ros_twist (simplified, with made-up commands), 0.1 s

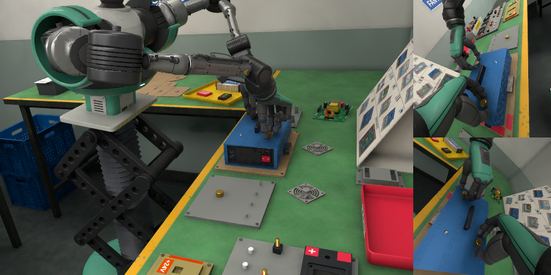R 495 -28 91, 0 -1 -100, 25 97 -1, 27, tips 15 26 124, 24 68 125, 6 68 125, -10 40 66, -22 39 59. L 412 111 88, 0 1 -100, -65 76 1, 27, tips 15 -26 124, 24 -68 125, 6 -67 125, -10 -40 66, -21 -39 59. Base. Camera 670 -931 492, -34 85 -41, 94 34 -8

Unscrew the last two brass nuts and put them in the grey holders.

right_twist: {linear: {x: -0.004, y: -0.004, z: 0.000}, angular: {x: -0.01, y: 0.00, z: -1.18}}
right_gripper: {position: 0.027}
right_thumb: {thumb_x: 0.000, thumb_y: 0.000, thumb_z: 0.000}
right_index: {index_x: 0.000, index_y: 0.000, index_z: 0.000}
right_middle: {middle_x: 0.000, middle_y: 0.000, middle_z: 0.000}
right_ring: {ring_x: 0.000, ring_y: 0.000, ring_z: 0.000}
right_little: {little_x: 0.000, little_y: 0.000, little_z: 0.000}
left_twist: {linear: {x: 0.003, y: 0.000, z: 0.002}, angular: {x: 0.01, y: 0.02, z: -1.13}}
left_gripper: {position: 0.027}
left_thumb: {thumb_x: 0.000, thumb_y: 0.000, thumb_z: 0.000}
left_index: {index_x: 0.000, index_y: 0.000, index_z: 0.000}
left_middle: {middle_x: 0.000, middle_y: 0.000, middle_z: 0.000}
left_ring: {ring_x: 0.000, ring_y: 0.000, ring_z: 0.000}
left_little: {little_x: 0.000, little_y: 0.000, little_z: 0.000}
cmd_vel: {linear: {x: 0.000, y: 0.000}, angular: {z: 0.00}}
